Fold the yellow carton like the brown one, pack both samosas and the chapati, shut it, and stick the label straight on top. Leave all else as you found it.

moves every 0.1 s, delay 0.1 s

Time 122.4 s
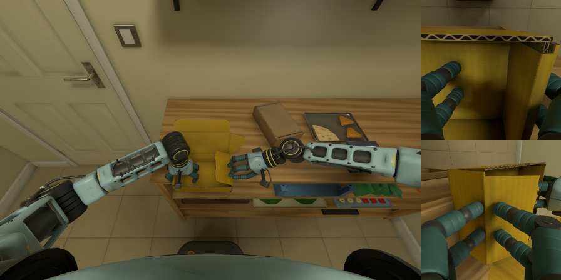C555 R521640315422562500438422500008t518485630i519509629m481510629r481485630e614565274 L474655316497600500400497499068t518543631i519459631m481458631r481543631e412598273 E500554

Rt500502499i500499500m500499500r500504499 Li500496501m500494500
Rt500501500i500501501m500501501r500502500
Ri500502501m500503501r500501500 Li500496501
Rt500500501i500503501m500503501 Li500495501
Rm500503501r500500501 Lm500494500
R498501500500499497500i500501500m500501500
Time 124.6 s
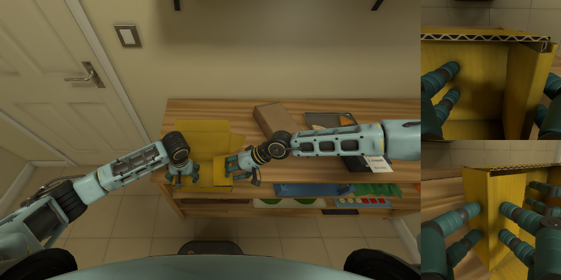C555 R520643315447585500415447500021t518481631i519518630m481518630r481481630e605553287 L474654316497600500400497499069t518543631i519458631m481454630r481543631e412598273 E500554

R497506500499500480500t500504499i500494499m500494499r500506499e479499517 Lm500503501
R497506500500500478500t500505499i500491498m500492498r500508498e475498519 Lm500503501
R497507500500500477500e470497521 Li500491501
R496507500500500477500t500502500i500496499m500496499r500503499 Lm500504500
R495508500500500478500t500499500i500501500m500501500r500499500
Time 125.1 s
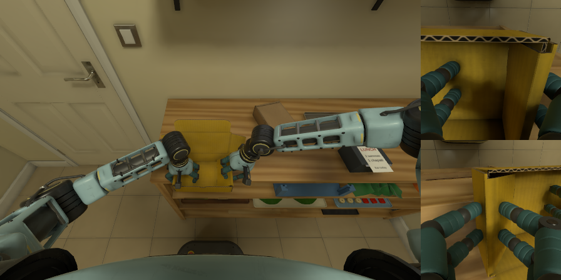C555 R519644315475597499403475500015t518483630i519515630m481515629r481483630e594551295 L474654316497600500400497499069t518543631i519458631m481455631r481543631e412598273 E500554

R495509500500500479500t500498500i500503501m500503501r500498501 Li500490501
R495509500500499483500t500498500i500503501m500504501r500498501e472512512 Lm500503501
R496508499500499487500e486526504 Lm500503501
R499509499500500491500i500501500m500501500r500501499e494533499
R500509500r500503499e499526497
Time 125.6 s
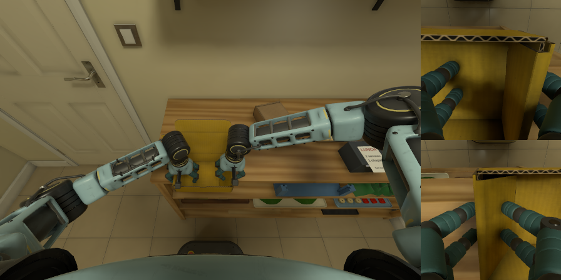C555 R518647315498600499400498499025t518478631i519520630m481520630r481478631e585556299 L474654316497600500400497500069t518543631i519458631m481458631r481543631e412598273 E500554

R501510500t500503500 Lm500502500
R501509500t500503499r500504499 Li500490500
R501508500t500504499i500499500m500499500
Rr500505499 Li500489500m500501500
Rt500504499i500498500
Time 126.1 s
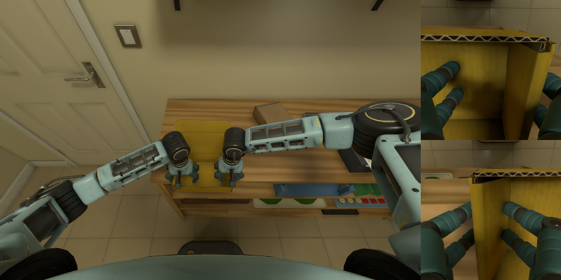C555 R518650315500600499400500500025t518479630i519520630m481520630r481479631e584561299 L474655316497600500400497500069t518543631i519458631m481458631r481543631e412598273 E500554

Rr500505499
Rt500504499r500505499
Ri500498499 Lm500501500
Ri500494498m500495499r500508497
R502503499t500512496i500481493m500482494r500520492
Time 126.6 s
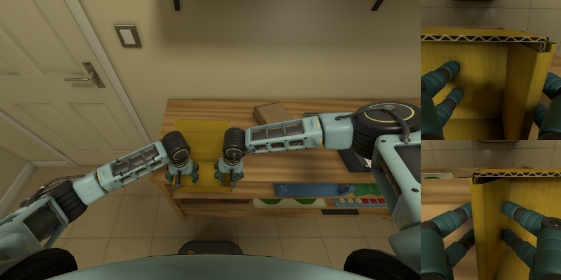C555 R518650315500600500400500500023t518480630i519519630m481519630r481479631e584561299 L474655316497600500400497500069t518543631i519458631m481458631r481543631e412598273 E500554

R503504499t500520492i500470486m500471486r500531485 Lm500501500
R504504500t500521491i500472485m500472485r500532483 Lm500499500
R505503500m500475487 Li500488499m500499500
R504501500t500518492i500478488m500478488
R502498499500500500500t500513494i500484492m500485492r500525487
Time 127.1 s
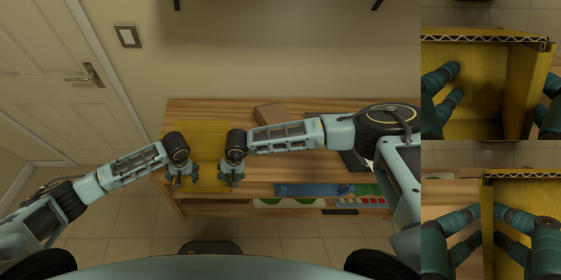C555 R519651315500600499400500500003t518488627i519507626m481507626r481488628e585561298 L474655315497600500400497500069t518543631i519458631m481458631r481543631e412598273 E500554

R502497499
R502495500
R501494500
R501494500i500482490m500483490
Li500489500
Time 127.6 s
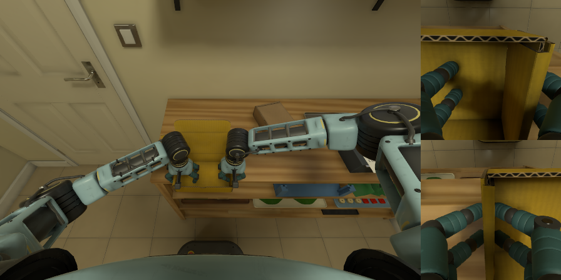C555 R520650315500600499400500500004t518488627i519508627m481508627r481489628e586560298 L474654315497600500400497500070t518543631i519457631m481457631r481543631e412598273 E500554

R501496500
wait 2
R501498499
R501502499
R501506499 Lm500501501
R501509500 Li500490501
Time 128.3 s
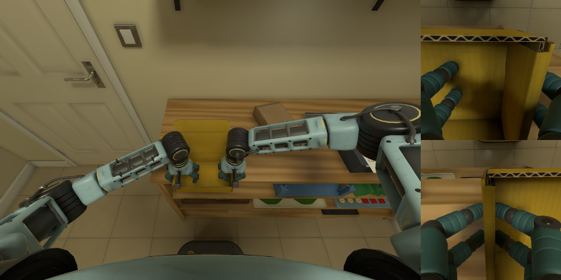C555 R520650315500600499400500500003t518488627i519508627m481508627r481489628e586561298 L474655315497600500400497500070t518543631i519456631m481456631r481543631e412598273 E500554

R500510499
R500512499
R501513499
R501513500i500480488m500481489
Li500490500
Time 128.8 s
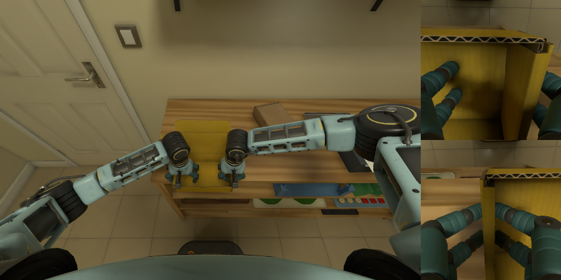C555 R520652316500600500400500501003t518489627i519508627m481508627r481489628e586562299 L474655316497600500400497499070t518543631i519457631m481457631r481543631e412598274 E500554

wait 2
R501513499
R501514499
R501515499 Lm500502500
R501516500
R501516500
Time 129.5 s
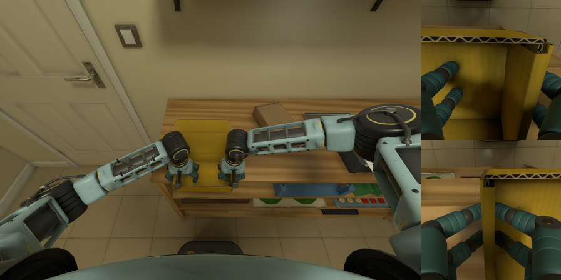C555 R520652316500600500400500501003t518489627i519508626m481508626r481489628e586562299 L474655316497600500400497499070t518543631i519456631m481456631r481543631e412598274 E500554

R501517499 Li500491499
hold
Lm500502499
Li500492500
Lm500502500
hold
Li500493500
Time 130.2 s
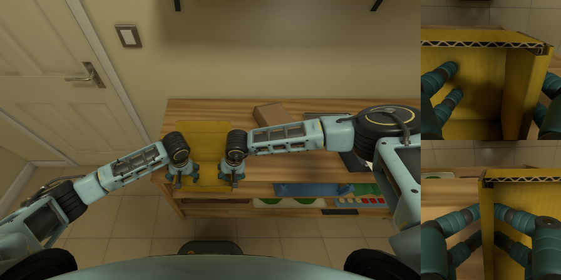C555 R520652316500600500400500500003t518488627i519507626m481507626r481488628e585562299 L474655316497600500400497499071t518543631i519456631m481458631r481543631e412598274 E500554

Li500493501
Li500494501
Lm500501501
hold
R501510499t500510496i500484492m500485492r500521489 L501498498i500494501
R501501499t500509497i500487494m500487494r500519491 L501480497
R501497499t500508498i500488495m500489495r500517492 L501462498i500496501
R501497499t500507498i500489495m500490496r500516493 L501448498i500503500m500499500
R506498501r500515493 L495446496500498500500t500498500i500506499m500501499r500498500e490480514
R515498504t500506498i500489495r500515494 L487449493499492498500t500496500i500502500m500504500r500495500e480473512
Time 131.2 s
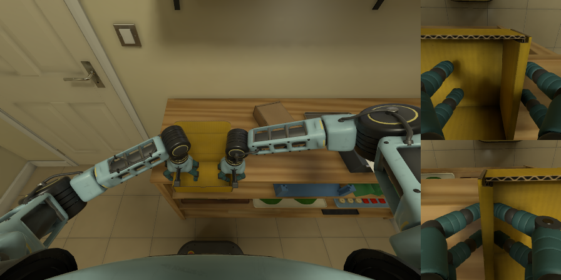C555 R520651315500600499400500500004t518488628i519508627m481509627r481488628e586561297 L474640314495600500400495499073t518543631i519453632m481458631r481543631e411594275 E500554

R523499508r500514494 L477458492499486497500t500491500i500507500m500511499r500488500e469468506
R527500512i500490495m500490495 L471468492498481495500t500498500i500504500m500502500r500498500e464468497
R528500513 L468476493498478494500t500498500m500501500r500499500e463474487
R529500513r500513494 L466479493498477494500i500504499
R529500513 L466480492498477494500t500497500i500504499m500502500r500498500
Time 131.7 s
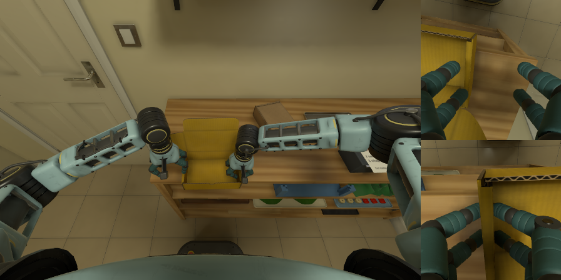C555 R530651319500600499400500500004t518487628i519508627m481509627r481488628e594559294 L464626311501600499403501476063t518537631i519458631m481463631r481537631e396583273 E500554

R529500512 L466481492498477494500i500505500
R529501512e512495493 L466482492498477494500t500496500i500505500m500504500r500496500
R529501512 L466481492498477494500i500505500
R529500513 L466481492498478494500t500496500i500505500m500505500r500495500
R529500513 L467481492499478494500i500505500
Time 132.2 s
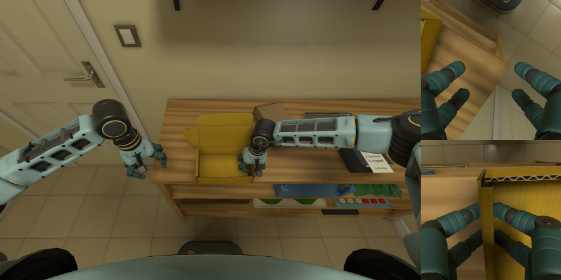C555 R542651325500600499400500500004t518487628i519508627m481509627r481488628e600558290 L449618308511599498417509444051t518533631i519465631m481467631r481534631e383573260 E500554

R529500513 L473485494499482496500m500504500r500496500
R529500513i500491496 L484491496499489498500t500492499i500511498m500511498r500489498
R524500510 L494496498499495499500t500497499i500504499m500505499r500495499
R515500506 Lt500501500i500499500m500498500r500502500
L500500499t500504501
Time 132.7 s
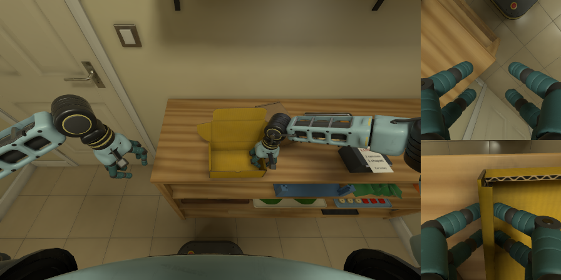C555 R554651331500600499400500500005t518487628i519508627m481509627r481488628e604557287 L441613307517599500430512429037t518527630i519473630m481475630r481525630e378566253 E500554

Li500497501
Rr500512494
hold
hold
hold
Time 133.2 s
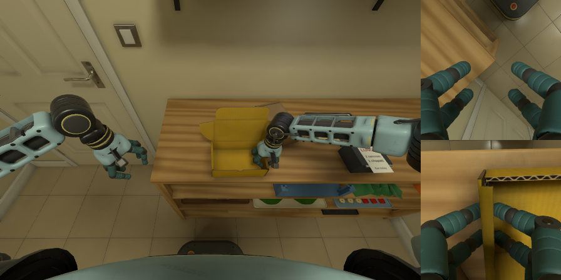C555 R554651331500600499400500500005t518487628i519508627m481509627r481488628e604557287 L441613307517599500430511429044t518530631i519470631m481470631r481530631e378566253 E500554

R501500499
R502500499 L501500499
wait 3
Rt500504498i500493497m500492497r500509496
Rt500501500i500497499m500497499r500503499
Rt500499500i500501500m500501500r500499500
Rt500497500i500503500m500503500r500497500
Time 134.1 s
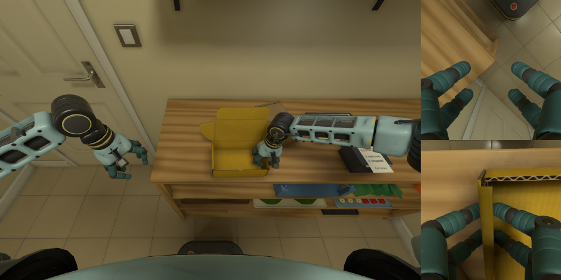C555 R555651331500600499400500500007t518486628i519510627m481510627r481486629e604557287 L441614307517599500430511429044t518530631i519470631m481470631r481530631e378566253 E500554

Rt500495500i500505500m500505500r500496500
Rt500486501i500517502m500517502r500486501
Rt500488502i500517503m500516503r500486502
Rt500491502i500514503m500513503
Rm500507502r500494501
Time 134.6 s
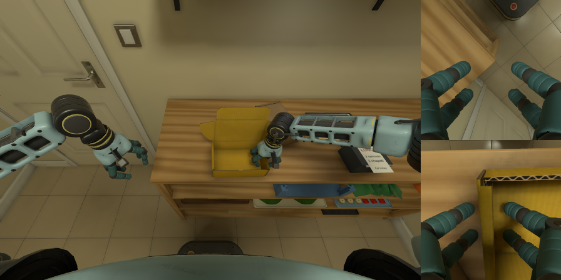C555 R555651331500600499400500500037t518472630i519526630m481526630r481473630e604557287 L441614307517599500430511429044t518530631i519470631m481470631r481530631e378566253 E500554

Rt500498501i500504501m500504501
hold
hold
R499477498501499500500r500499500
R499455496501498500500t500498500i500502500m500502500r500498500
R504443492
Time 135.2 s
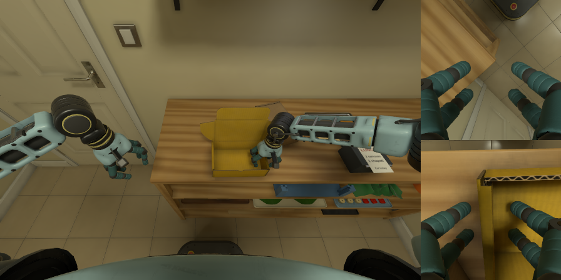C555 R555647331500600500400500500043t518470631i519529631m481529631r481471631e606555285 L441614307517599500430511429044t518530631i519470631m481470631r481530631e378566253 E500554

R513444488t500494500i500506500m500506500r500494500e520476482
R527452481i500506500m500506500r500494500e526480470
R541460475t500495500i500506500m500506500r500494500e532484458
R549466470t500494500i500507500m500507500r500493500
R552468468
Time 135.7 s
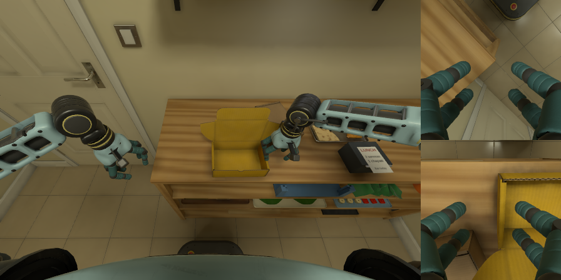C555 R565626325500600501400500498056t518464631i519536631m481536631r481464631e619547271 L441614307517599500430511429044t518530631i519470631m481470631r481530631e378566253 E500554

R553468467t500492500i500508500m500508500r500492500
R552468467t500495500
R552468468t500491500i500509500m500509500r500491500
R549471469i500507500m500507500r500493500
R535479478
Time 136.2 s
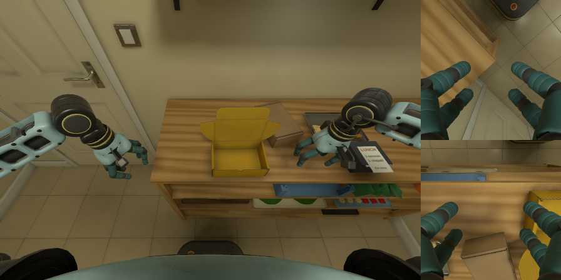C555 R587612312499600501400499498077t518453631i519546631m481546631r481454631e628549244 L441613307517599500430511429044t518530631i519470631m481470631r481530631e378566253 E500554

hold
hold
R501499499
hold
hold
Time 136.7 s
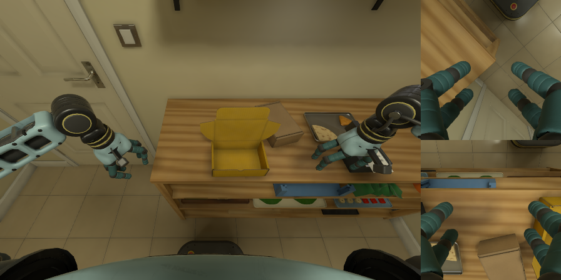C555 R593608308500600500400500498083t518450631i519550631m481550631r481450631e628550240 L441613307517599500430511429044t518530631i519470631m481470631r481530631e378566253 E500554

hold
hold
R500499498
hold
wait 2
R499500498
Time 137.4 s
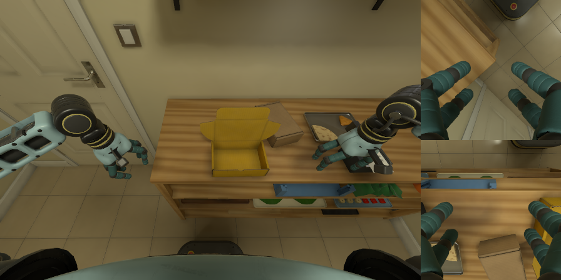C555 R593608308500600500400500498083t518450631i519550631m481550631r481450631e628550239 L441613307517599500430511429044t518530631i519470631m481470631r481530631e378566254 E500554

R495501499500500502500
R487503499500498507500
R477505500501497513500
R466505501503496520500
R456504502504497526500
R448500504506498532500
